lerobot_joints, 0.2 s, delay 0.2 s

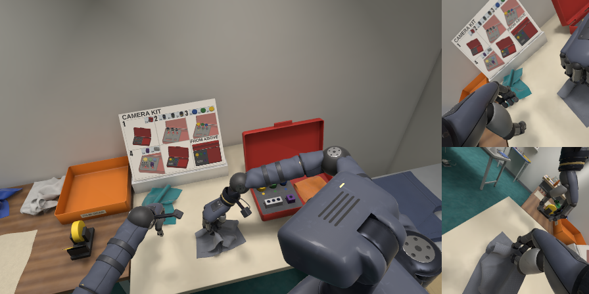R joints 92 15 -107 86 109 -38 -25, 510 86 70, 0 1 -100, 9 100 1, 0, tips 17 49 120, 24 59 125, 4 54 123, -13 52 122, -28 54 109. L joints 77 64 -77 109 65 -60 33, 566 266 133, 2 0 -100, -96 28 -2, 44, tips 15 -17 124, 21 -76 125, 4 -76 125, -13 -77 122, -28 -78 109. Torso joints 646. Base. Camera -77 249 977, 72 -26 -64, -39 -92 -7
{"right_j1.pos": 92.0, "right_j2.pos": 15.3, "right_j3.pos": -107.5, "right_j4.pos": 85.6, "right_j5.pos": 109.2, "right_j6.pos": -37.7, "right_j7.pos": -24.9, "right_grip.pos": 0, "right_thumb_x.pos": 17.5, "right_thumb_y.pos": 49.3, "right_thumb_z.pos": 120.3, "right_index_x.pos": 24.2, "right_index_y.pos": 59.5, "right_index_z.pos": 125.4, "right_middle_x.pos": 3.8, "right_middle_y.pos": 53.6, "right_middle_z.pos": 123.2, "right_ring_x.pos": -12.6, "right_ring_y.pos": 52.2, "right_ring_z.pos": 121.7, "right_little_x.pos": -28.0, "right_little_y.pos": 54.2, "right_little_z.pos": 109.5, "left_j1.pos": 76.6, "left_j2.pos": 63.6, "left_j3.pos": -76.9, "left_j4.pos": 108.6, "left_j5.pos": 64.9, "left_j6.pos": -59.8, "left_j7.pos": 33.0, "left_grip.pos": 46, "left_thumb_x.pos": 14.9, "left_thumb_y.pos": -17.1, "left_thumb_z.pos": 124.3, "left_index_x.pos": 20.8, "left_index_y.pos": -75.9, "left_index_z.pos": 125.2, "left_middle_x.pos": 4.0, "left_middle_y.pos": -76.3, "left_middle_z.pos": 125.2, "left_ring_x.pos": -12.7, "left_ring_y.pos": -76.9, "left_ring_z.pos": 121.8, "left_little_x.pos": -27.8, "left_little_y.pos": -78.3, "left_little_z.pos": 109.0, "t1.pos": 646.0, "forward.pos": 0.0, "left.pos": 0.0, "turn_left.pos": 0.0}

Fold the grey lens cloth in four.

{"right_j1.pos": 94.3, "right_j2.pos": 16.2, "right_j3.pos": -105.8, "right_j4.pos": 86.7, "right_j5.pos": 109.9, "right_j6.pos": -40.0, "right_j7.pos": -23.3, "right_grip.pos": 0, "right_thumb_x.pos": 19.3, "right_thumb_y.pos": 71.1, "right_thumb_z.pos": 107.6, "right_index_x.pos": 20.2, "right_index_y.pos": 39.7, "right_index_z.pos": 117.2, "right_middle_x.pos": 4.7, "right_middle_y.pos": 49.3, "right_middle_z.pos": 120.8, "right_ring_x.pos": -12.6, "right_ring_y.pos": 52.1, "right_ring_z.pos": 121.7, "right_little_x.pos": -27.9, "right_little_y.pos": 54.2, "right_little_z.pos": 109.5, "left_j1.pos": 75.8, "left_j2.pos": 65.4, "left_j3.pos": -74.8, "left_j4.pos": 108.3, "left_j5.pos": 69.9, "left_j6.pos": -57.6, "left_j7.pos": 35.9, "left_grip.pos": 45, "left_thumb_x.pos": 14.8, "left_thumb_y.pos": -17.4, "left_thumb_z.pos": 124.3, "left_index_x.pos": 20.7, "left_index_y.pos": -75.8, "left_index_z.pos": 125.1, "left_middle_x.pos": 4.0, "left_middle_y.pos": -76.2, "left_middle_z.pos": 125.2, "left_ring_x.pos": -12.7, "left_ring_y.pos": -76.4, "left_ring_z.pos": 121.8, "left_little_x.pos": -27.8, "left_little_y.pos": -77.7, "left_little_z.pos": 109.0, "t1.pos": 646.0, "forward.pos": -0.1, "left.pos": 0.0, "turn_left.pos": 0.0}
